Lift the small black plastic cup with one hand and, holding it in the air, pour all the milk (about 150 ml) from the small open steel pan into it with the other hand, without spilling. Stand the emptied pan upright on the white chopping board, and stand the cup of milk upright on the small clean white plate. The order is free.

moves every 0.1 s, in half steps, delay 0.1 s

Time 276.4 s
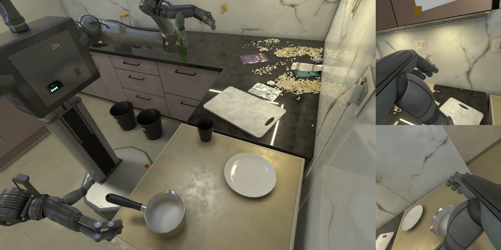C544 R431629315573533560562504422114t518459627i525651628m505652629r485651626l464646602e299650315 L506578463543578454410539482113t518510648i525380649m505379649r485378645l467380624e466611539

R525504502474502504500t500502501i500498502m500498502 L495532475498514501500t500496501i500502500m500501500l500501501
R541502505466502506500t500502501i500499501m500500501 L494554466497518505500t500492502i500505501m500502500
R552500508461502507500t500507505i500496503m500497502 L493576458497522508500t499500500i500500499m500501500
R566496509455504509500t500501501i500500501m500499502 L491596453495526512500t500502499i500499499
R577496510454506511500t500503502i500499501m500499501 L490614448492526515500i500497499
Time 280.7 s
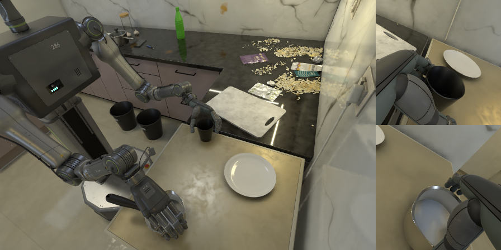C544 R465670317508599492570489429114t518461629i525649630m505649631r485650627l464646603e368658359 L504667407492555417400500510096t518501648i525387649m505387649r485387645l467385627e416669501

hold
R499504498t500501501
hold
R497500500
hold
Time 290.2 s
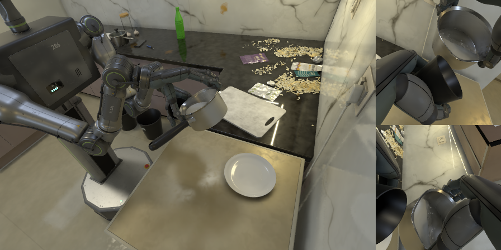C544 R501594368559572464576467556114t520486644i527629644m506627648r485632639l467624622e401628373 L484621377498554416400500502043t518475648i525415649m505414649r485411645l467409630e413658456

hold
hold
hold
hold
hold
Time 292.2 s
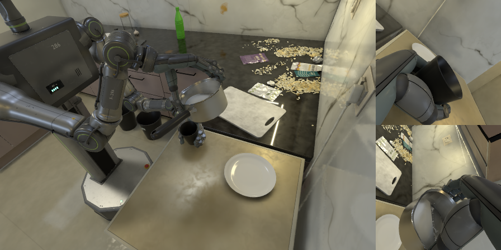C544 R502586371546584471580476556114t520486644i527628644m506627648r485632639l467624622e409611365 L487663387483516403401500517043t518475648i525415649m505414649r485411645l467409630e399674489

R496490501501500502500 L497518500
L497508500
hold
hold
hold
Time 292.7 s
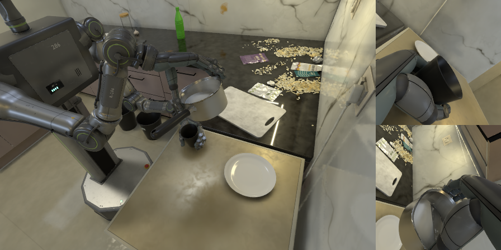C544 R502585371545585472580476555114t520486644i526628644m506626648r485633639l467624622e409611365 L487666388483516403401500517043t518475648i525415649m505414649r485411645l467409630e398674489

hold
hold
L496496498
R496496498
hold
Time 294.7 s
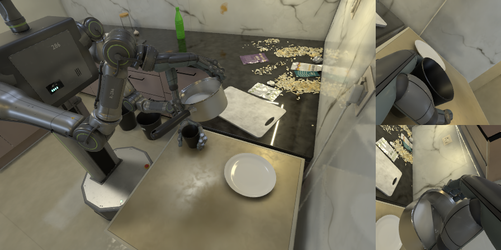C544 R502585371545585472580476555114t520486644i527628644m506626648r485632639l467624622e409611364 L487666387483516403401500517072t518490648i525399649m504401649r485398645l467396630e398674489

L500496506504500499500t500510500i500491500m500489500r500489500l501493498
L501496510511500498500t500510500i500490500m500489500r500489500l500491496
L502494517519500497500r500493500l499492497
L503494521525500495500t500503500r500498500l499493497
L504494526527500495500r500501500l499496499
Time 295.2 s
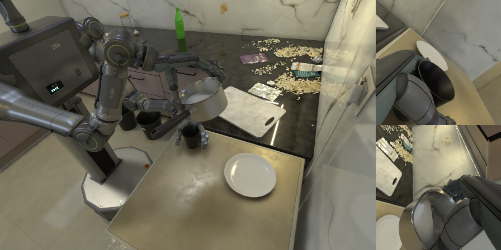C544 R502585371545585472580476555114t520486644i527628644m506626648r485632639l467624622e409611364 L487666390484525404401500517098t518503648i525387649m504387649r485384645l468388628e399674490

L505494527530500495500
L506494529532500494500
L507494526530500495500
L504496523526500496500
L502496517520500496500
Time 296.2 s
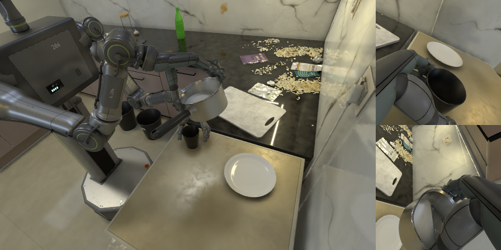C544 R502585371545585472580476555114t520486644i527628644m506626648r485632639l467624622e409611364 L490666397486550415401500517098t518502648i525386649m504387649r485385645l467385626e405673492

hold
hold
Lt500496500i500503500m500503500r500503500l500513504
L494498502t500492500i500507500m500507500r500507500l500517504
L493498504t500489500i500509500m500510500r500509500
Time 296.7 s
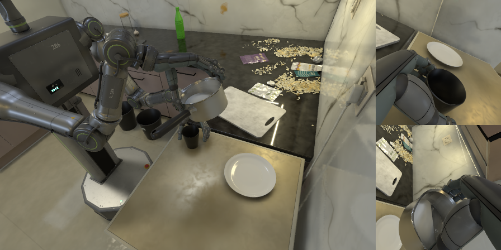C544 R502585371545585472580476555114t520486644i527628644m506626648r485632639l467624622e409611364 L490666397486550415401500517091t518498648i525390649m504390649r485388645l467396630e405673492

L490498506t500489500i500510500m500511500r500510500
L491496505t500489500i500510500m500510500r500511500l500504500
L491496505t500489500i500511500m500510500r500511500
Lt500496500i500505500m500505500r500505500
Lt500502500i501500500m500500499r500505500
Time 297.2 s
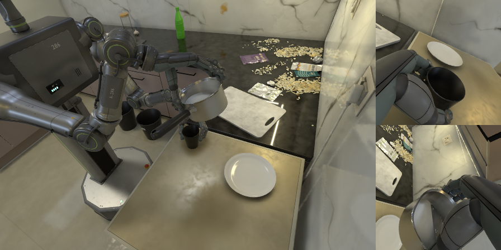C544 R502585371545585472580476555114t520486644i527628644m506626648r485632639l467624622e409611364 L488666398486550415401500516064t518486648i525404649m504403650r485404645l467405630e404673493

Lt501490499i500504499m500502499r500504500l500501500
Lt501478498i500510499m500505499
Lt502470495i499515498m501508499
Lt501473496r500504499
Lt501474495i500516498m501511498l500503500
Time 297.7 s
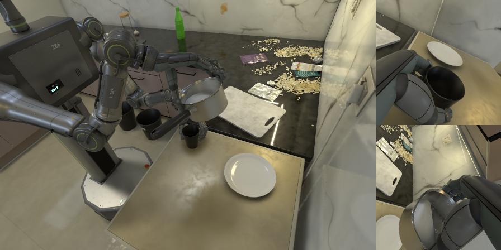C544 R502585371545585472580476555114t520486644i527628644m506626648r485632639l467624622e409611364 L488666398486550415401500517061t518483648i525404649m505403649r485407645l467405630e404673493

Lt500476496
Lt500477497i500514499m500509499
L497496500t500478497i499513499r500503500
L496488498t500479497i499512499m500508499
L496476498t500480497i500511499m500507499
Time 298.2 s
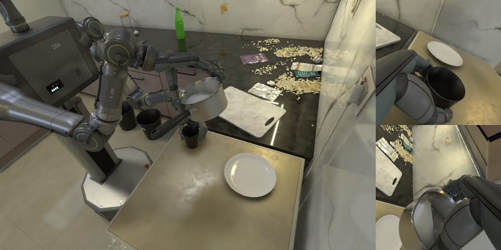C544 R502585371545585472580476555114t520486644i527628644m506626648r485632639l467624622e409611364 L488666398486550415401500517062t518484648i525405649m504404649r485408645l467408630e404673493

L493456492500498500500t500481497
L491438484500496500500t499482498i500510499
L488416474500492500500
L483400465500490500500m500506499
Rt496509501i498485504r500501500 L481388456500486500500t500482498
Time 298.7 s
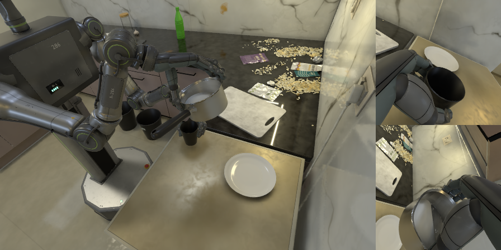C544 R502585371545585472580476555114t520486644i527628644m506626648r485632639l467624622e409611364 L487654395489550414401500513062t518484648i525405649m504404649r485408645l467408630e406672487

L477380449499484498500
L476382447499484498500
L477384449500484500500
L482390455500486500500
L486400462500490500500
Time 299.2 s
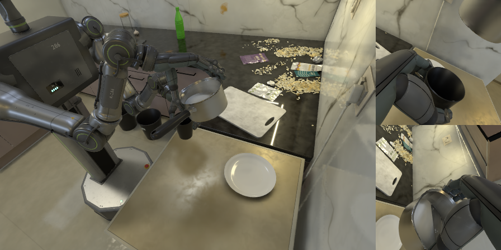C544 R502585370545585472580476555114t520486644i526628644m505626648r485633639l467624622e409611365 L484631385498550413400500502062t518484648i525405649m504404649r485408645l467408630e407665466

L491416471500492500500
L495434478
L497452487
L499468493
hold
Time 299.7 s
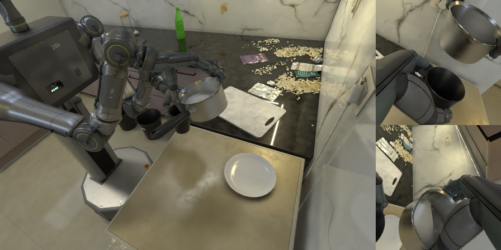C544 R502585370545585472580476555114t520486644i526628644m505626648r485633639l467624622e409611365 L483618380501550413400499498062t518484648i525405649m504404649r485408645l467408630e411659457

hold
hold
hold
R494496502497500497500t494509501i500484504r500499500
R493498504493498492500
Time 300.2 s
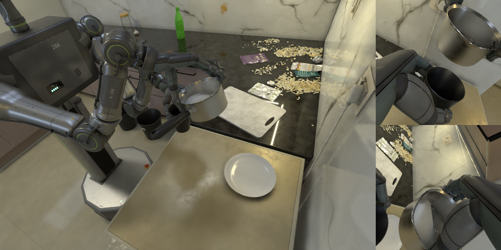C544 R502585370545585472580476555114t520486644i526628644m505626648r485633639l467624622e409611365 L483617380501550413400500498062t518484648i525405649m504404649r485408645l467408630e412659457

R491504508490496485500
R489506512487494479500 L496496501
R489512515485492473500
R489514515482490470500
R487514516482490470500
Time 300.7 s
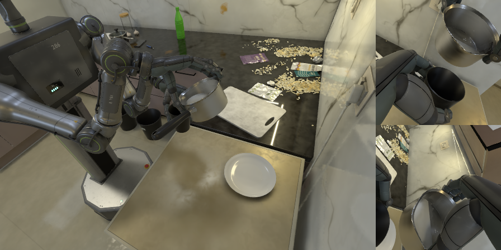C544 R501588372558575468573469561114t520486644i526628644m506626648r485632639l467624622e405621370 L483617380501550413400500498062t518484648i525405649m504404649r485408645l467408630e412659457

R486514515484490472500
R486512515485490473500
R486512512486490475500
R488508510488492476500
R488504508492492478500
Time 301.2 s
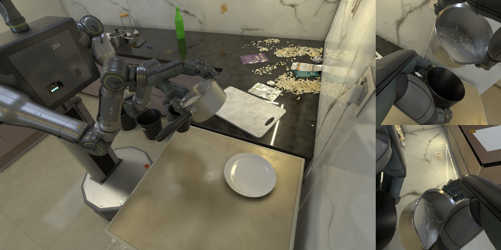C544 R500590375573559466562463569114t520486644i526628644m506626649r485632639l467624622e398633376 L483617380501550413400500498062t518484648i525405649m504404649r485408645l467408630e412659457

R488500508492494481500
R490498506493494482500
R490496506494494484500
R490494506495494485500
R490494506494494484500
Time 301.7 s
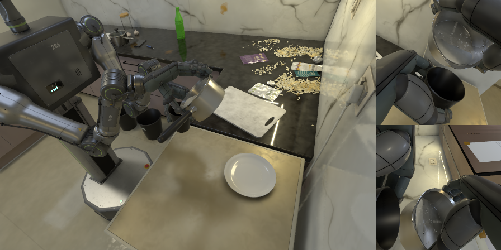C544 R499590376581548467554459573114t520485644i526628644m506626649r485632639l467624622e393639379 L483617380501550413400500498062t518484648i525405649m504404649r485408645l467408630e412659457

R490494506493492485500
R488496508493492485500
R488494505494494484500
R488496505495494485500
R488494505494494484500
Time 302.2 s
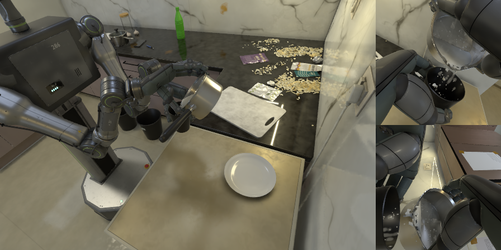C544 R498590377587538469546456577114t520485644i527628644m506626649r485632639l467624622e390643381 L483617380501550413400500498062t518484648i525405649m504404649r485408645l467408630e412659457

R488496505494492484500
R488498505494492484500
R490496506496492483500
R490496506497494484500
R488496508496492483500
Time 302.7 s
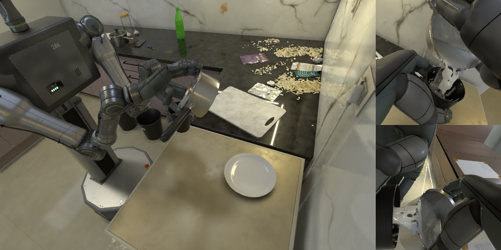C544 R497589378593527473537454581114t520485644i527628644m506626649r485632639l467624622e386647381 L483617380501550413400500498062t518484648i525405649m504404649r485408645l467408630e412659457

R487496506496492483500
R485498505494492481500
R487496503494492481500
R485496505494492481500
R485494505496490480500
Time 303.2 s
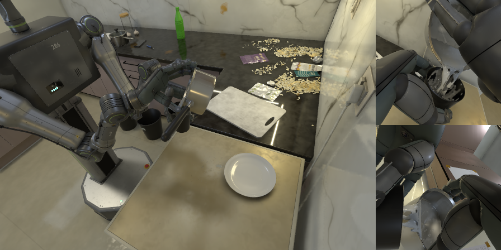C544 R495589379597513478525453584114t520485644i527628644m506626649r485632639l467624622e382651381 L483617380501550413400500498062t518484648i525405649m504404649r485408645l467408630e412659457

R485494505496490480500
R485494505497490479500
R484496503496490477500
R483494504498488476500
R483494504496488474500
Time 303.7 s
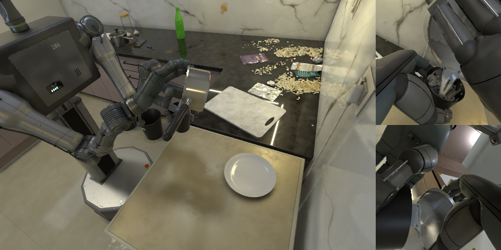C544 R492587381599497486511451587114t520485644i527628644m506626649r485632639l467624622e378655380 L483617380501550413400500498062t518484648i525405649m504404649r485408645l467408630e412659457

R480496504496486471500
R480498504497486469500
R479498503498484467500
R477500501500484466500
R477498501498482464500
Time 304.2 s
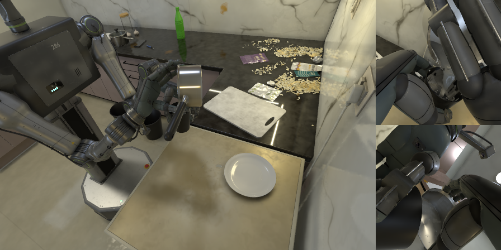C544 R489587382597478496493452587114t520485644i527628644m506626648r485632639l467624622e373658377 L483617380501550413400500498062t517484648i525405649m504404649r485408645l467408630e412659457

R477498498500484466500
R480498499500484469500
R483498499502488475500 Lt502482498m501507499l500501500
R487498500500492482500
R492496499501496489500
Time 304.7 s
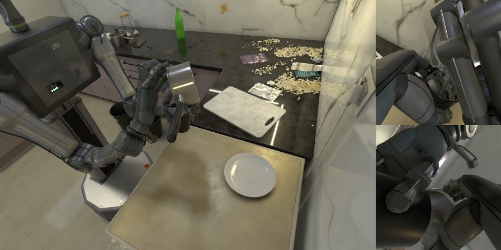C544 R485587381591459505475454585114t520485644i527628644m506626648r485632639l467624622e372658373 L483617380501550413400500498062t518484648i525405649m505404649r485408645l467409630e412659457

hold
hold
R497496503
hold
hold
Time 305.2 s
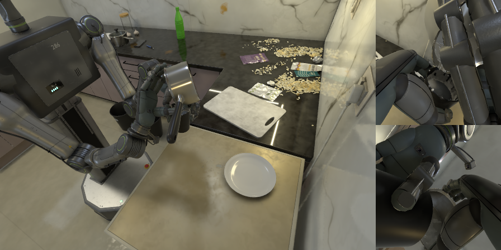C544 R485587381590457505473455585114t520485644i527628644m506626648r485632639l467624622e372658373 L483617380501550413400500498062t518484648i525405649m505404649r485408645l467409630e412659457

hold
hold
hold
hold
hold
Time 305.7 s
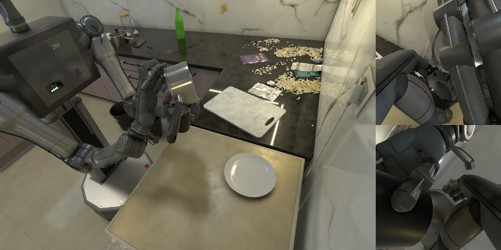C544 R485587381590457505473455585114t520485644i527628644m506626648r485632639l467624622e372658373 L483617380501550413400500498062t518484648i525405649m505404649r485408645l467409630e412659457

Lt500482498m500507499
hold
hold
hold
hold
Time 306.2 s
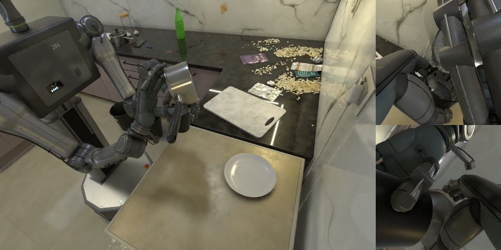C544 R485587381590457505473455585114t520485644i527628644m506626648r485632639l467624622e372658373 L483617380501550413400500498062t518484648i525405649m504404649r485408645l467409630e412659457

hold
hold
hold
hold
R500496503498500501500
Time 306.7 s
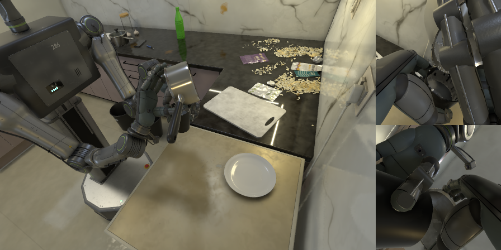C544 R485587381590457505473455585114t520485644i527628644m506626648r485632639l467624622e372658373 L483617380501550413400500498062t518484648i525405649m504404649r485408645l467409630e412659457

R501494502498502504500
R505492503498506513500
R508492503497510518500
R512492505497514527500
R517492504497518534500
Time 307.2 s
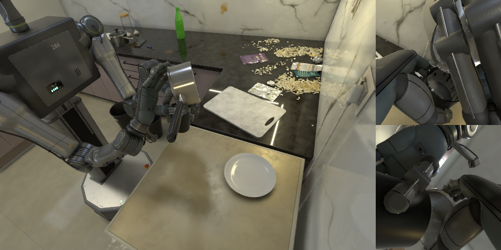C544 R487587382594466502482454587114t520485644i527628644m506626648r485632639l467624622e372658375 L483617380501550413400500498062t518484648i525405649m504404649r485408645l467409630e412659457

R518492503499520538500
R518492500500520540500
R520492499501522541500
R522494495502522543500
R522496495505522543500
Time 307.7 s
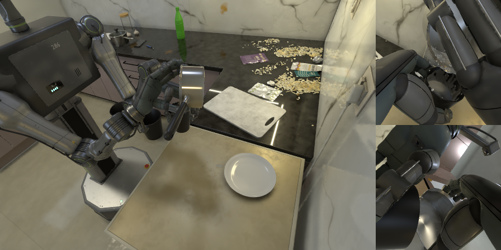C544 R492588381599494488508452587114t520485644i527628644m506626648r485632639l467624622e377655379 L483617380501550413400500498062t518484648i525405649m504404649r485408645l467409630e412659457

R522498492507522544500
R522498492507522544500
R521496490508522543500
R519496489511522543500t495510501i498485504r500501500
R516490488511520543500 L498498501
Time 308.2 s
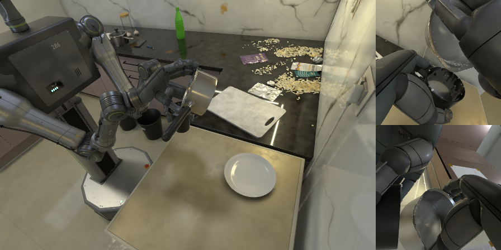C544 R497589378593526474536454581114t520485644i526628644m506626648r485632639l467624622e386647381 L483617380501550413400500498062t518484648i525405649m504404649r485408645l467409630e412659457

R511460488510514539500 L506502498
R504426486507508533500 L515508493
R496422480509502535500 L531516484500500497500
R489442472510498539500 L546524477
R486478465512496545500 L559530470
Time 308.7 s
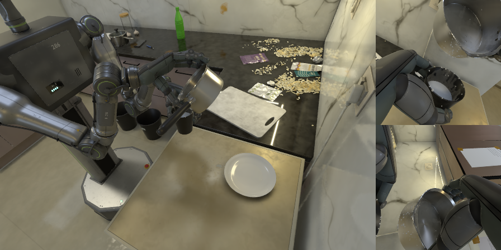C544 R498581375580552471553461575114t520486644i526628644m505626648r485633639l467624622e399630369 L488620378502550413400500498062t518484648i525405649m504404649r485408645l467409630e414658458

R482508460512496548500 L568534468
R478534459512498551500 L573538466
R473550457512498551500 L578540465
R469566455512496551500 L584544462
R467578452513496549500 L587548460
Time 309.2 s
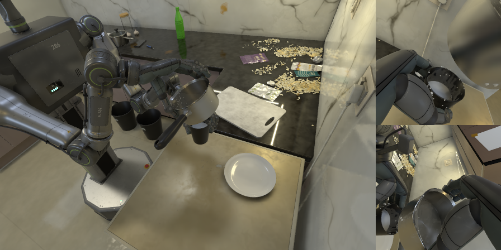C544 R493589366557579479562474574114t520486644i525628644m505626648r485633639l467624622e401619354 L503628370501550413400500499062t518484648i525405649m504404649r485408645l467409630e424655461

R464592449512496548500 L593552457500500497500
R464604446511496546500 L594556456
R466616445509496545500 L595558458
R472624445507496539500 L593560457
R486626444505496527500 L590562460
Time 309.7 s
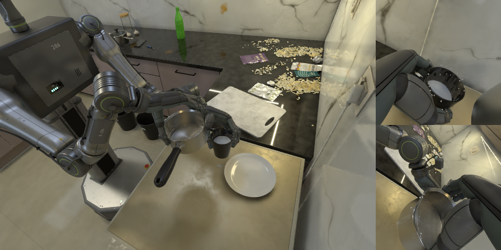C544 R485612356529595487566490574114t520486644i526628644m505626648r485633639l467624622e397621345 L523640361501550413400501500062t518484648i525405649m504404649r485408645l467409630e435646460

R501626446503496516500 L581562462
R511630448 L572560467
R516632454500498503500 L563558472t499482498
R513632463 L551552480
R512628471499498498500 L539548485
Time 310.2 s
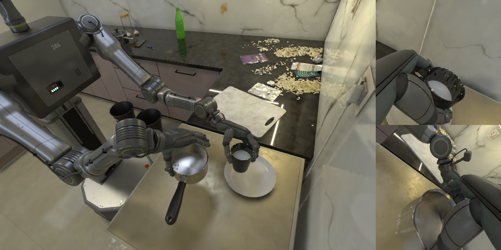C544 R487640345522597490565493576114t519486644i526628644m505626648r485633639l467624622e390629344 L538654353501550413400501500062t517484648i525405649m504404649r485408645l467409630e445634455

R507612481 L526538491
R504594489 L516530494t501483498i500509499
R500568494 L509520498
R499546498 L504512502
R497524500
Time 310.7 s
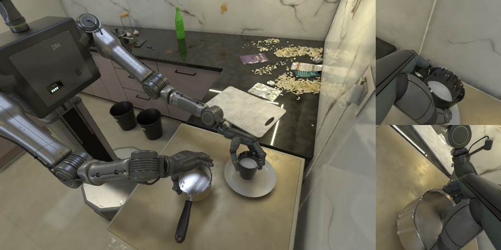C544 R489660342522597490565493576114t519486644i526628644m505626648r485633639l467624622e386635345 L543661351501550413400502499062t517484648i525406649m504404649r485408645l467409630e449626452

hold
hold
hold
hold
R497496503 L493496504
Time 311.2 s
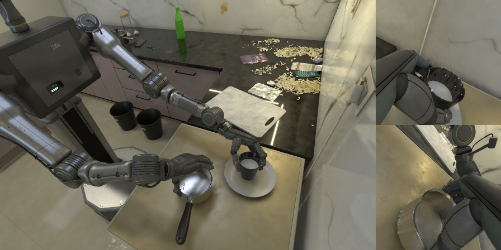C544 R489661342523597490565493576114t519486644i526628644m505626648r485633639l467624622e386636346 L543661351502550414400502499062t517484648i525406649m504404649r485408645l467409630e449625451

R497500503 L493500504
R497504503 L493504504t502482498
R498508501 L493506504
R498508501 L493506504
R498508501 L491506505
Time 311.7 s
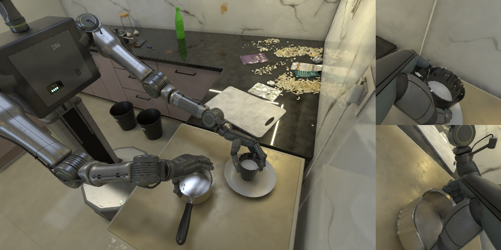C544 R489663342523597490565493576114t519486644i526628644m505626648r485633639l467624622e385637346 L543663351502550414400502499062t517484648i525405649m504404649r485408645l467409630e450623450

R497508503 L491506505
R497508503 L491506505
R497508503 L491506505
R497508503 L491508505
R497494503 L491492505
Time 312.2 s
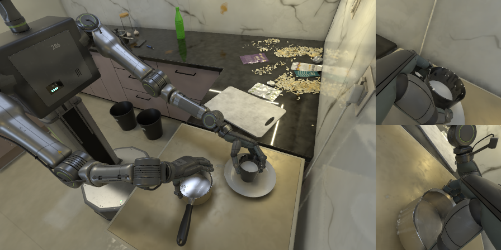C544 R489666342523597490565493576114t519486644i526628644m505626648r485633639l467624622e385637346 L544665350502550413400502499062t519484648i525405649m505405649r485408645l467409630e450621449

hold
L491492508
hold
hold
hold
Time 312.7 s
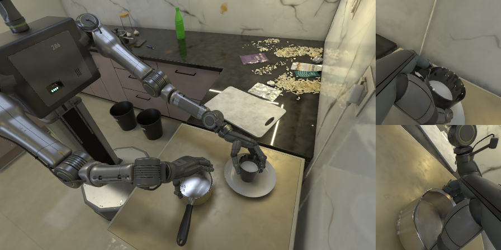C544 R489665342523597490565493576114t519486644i526628644m505626648r485633639l467624622e385637346 L544665351502550414400502499062t519485648i525406649m505405649r485408645l467409630e450622449

hold
R498498501 Lt499482498m500506499
R498502501
R498506501
R497508503
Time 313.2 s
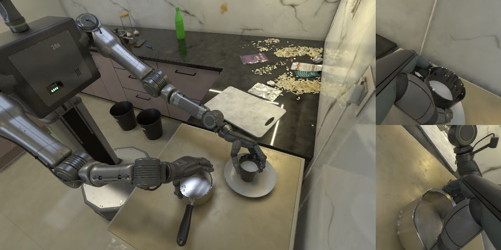C544 R489666342523597490565493576114t519486644i526628644m505626648r485633639l467624622e385637347 L544665351502550414400502499062t519484648i525406649m505405649r485408645l467409630e450622449

R497494503
hold
hold
hold
Rt498509501i500485504r500499500
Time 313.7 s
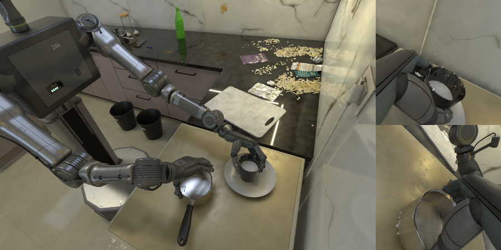C544 R489666342522597490565493576114t518486644i526628644m505626648r485633639l467624622e385637347 L544665351502550414400502499062t518484648i525405649m504405649r485408645l467409630e450622449

hold
R498496501t498509502i500487504m500488502 Lt498485498i500507499m500505499
Rt497503501i499495502m500495501 Lt499494500i500503500m500502500r500501500
Rt499500500i499500500m499500500r500501500 Lt500501500i500499500m500499500r500499500
Rt500500499i500500499m500500499r500502499l500501499 Ll500499500
